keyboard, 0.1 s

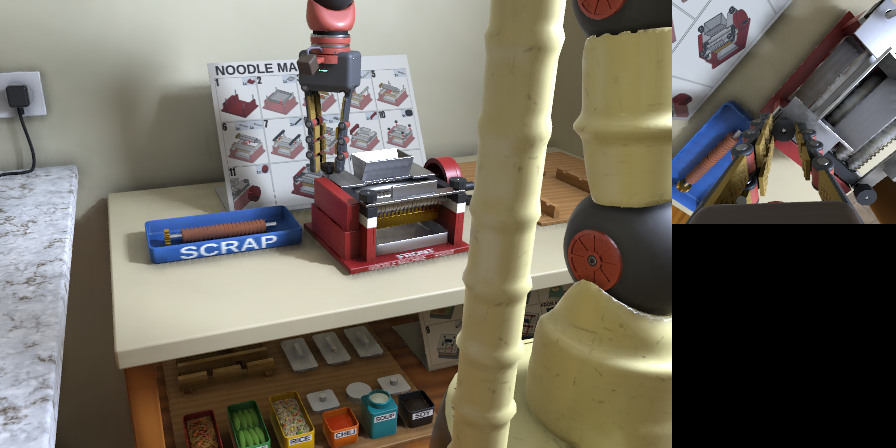R -11 299 1008, -1 100 -3, 93 0 -38, 26. Camera 432, 0 38 92, 100 0 0

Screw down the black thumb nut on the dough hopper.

> f1 e12 x5
